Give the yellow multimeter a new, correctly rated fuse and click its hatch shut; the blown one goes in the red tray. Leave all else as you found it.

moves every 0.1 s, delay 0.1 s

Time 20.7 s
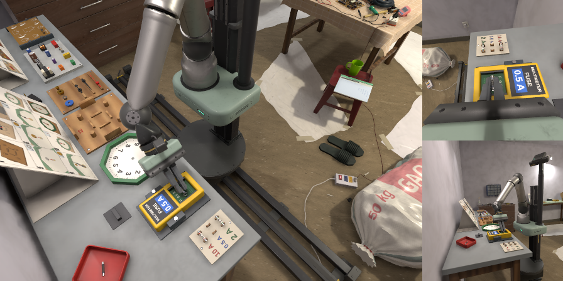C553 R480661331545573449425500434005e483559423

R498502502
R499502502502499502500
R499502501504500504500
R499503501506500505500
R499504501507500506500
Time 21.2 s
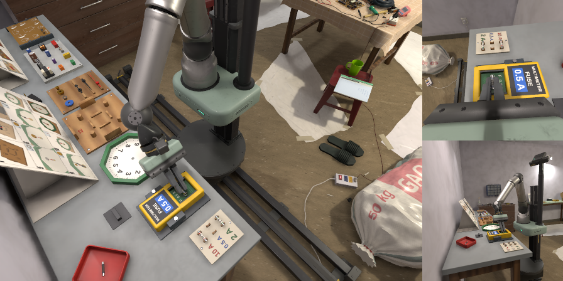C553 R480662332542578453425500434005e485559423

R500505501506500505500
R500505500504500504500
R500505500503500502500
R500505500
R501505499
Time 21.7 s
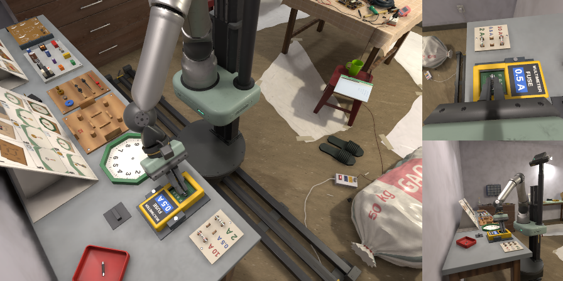C553 R480663332537583458425500434005e487559422

hold
R501504498
R502503498
R502502498
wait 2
R501501499
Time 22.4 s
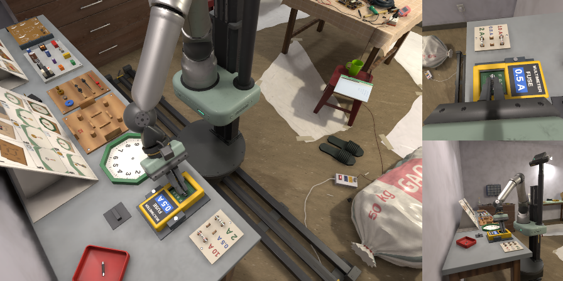C553 R480663332537583458425500434005e487559422

R500499500
hold
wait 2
R500499500500500500513
hold
hold
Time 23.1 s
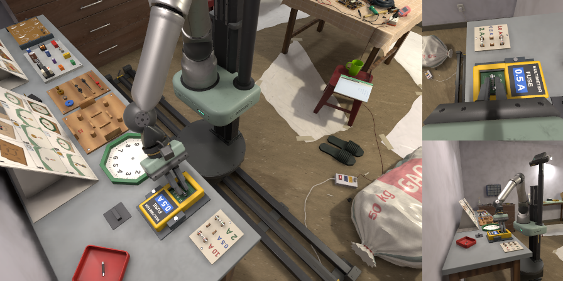C553 R480662332537583458425500434018e487559422

hold
R500495500
R500486500
R496478499500500500515
R488475496501500501500
R475481492502500502515
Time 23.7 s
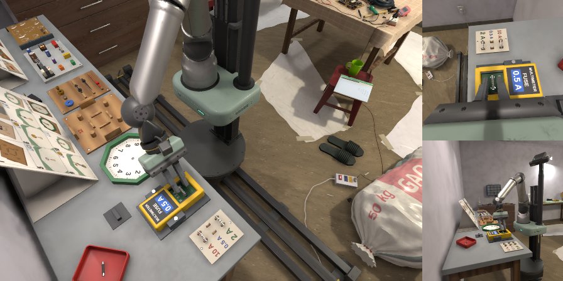C553 R479657331537583458425500434023e487558425

R462492488503500502500
R452499485504500503507
R451501484504500503500
R452501485503500503506e486520473
R451501485503500504500
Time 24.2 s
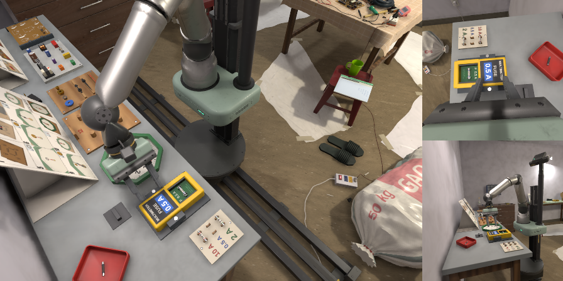C553 R458652325533587463425501434045e482563417

R456505486503500504505
R462513488503500503500
R474517491
R488519496
R497514499
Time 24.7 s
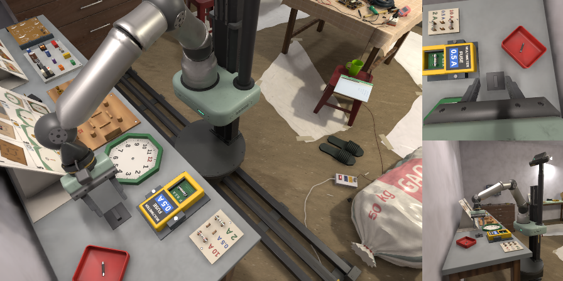C553 R436657318528591468425500434056e472576403

R500507500
hold
hold
hold
hold
R500506500501500500480
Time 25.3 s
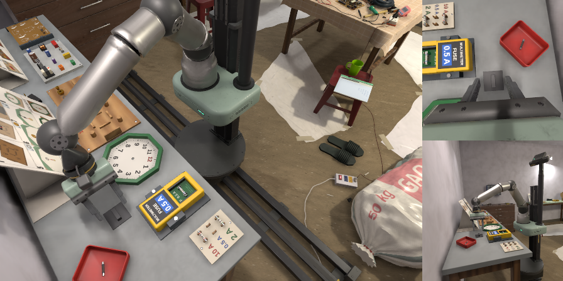C553 R435660318528590468425500434056e472576403

R500512500501501500475
R500515499
R500513500500500500497
R500512500
R500511500
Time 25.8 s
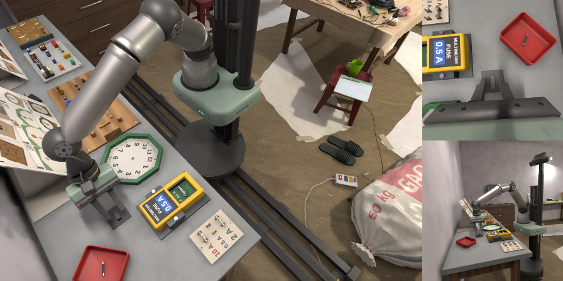C553 R435667318528591469425501434028e471578401

hold
R500502500
hold
R501500500500500500472
hold
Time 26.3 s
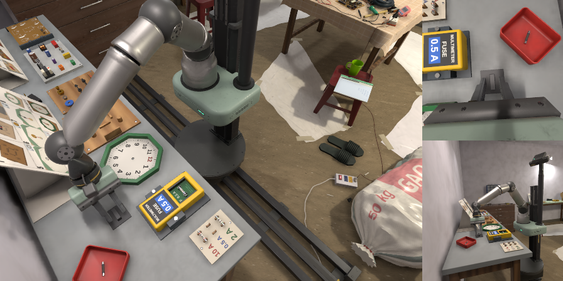C553 R435669318528591469424501434011e471579400

R500500500
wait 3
R500492500
R500483500
R500473500
R502468500
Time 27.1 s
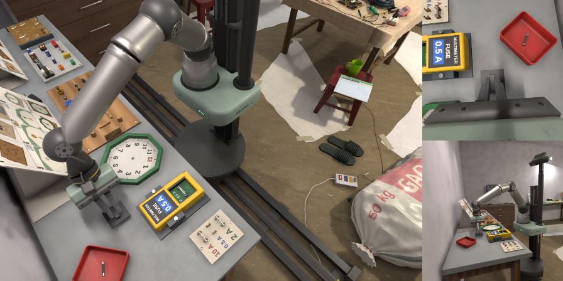C553 R435664318528591469424501434011e472577402

R513468504499500500500
R525474508498500500500e520479517
R535484512498500501500
R542495513498500501500
R544499514498500500500
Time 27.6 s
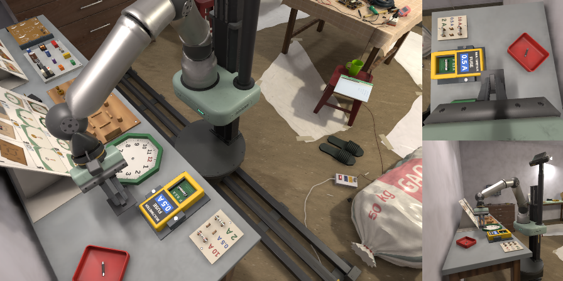C553 R446651321527590466424498435011e479568410

R545500514497500500500
R545500514497500500500
R544500514498500500500
R539503512498499500500
R532507510498499500500
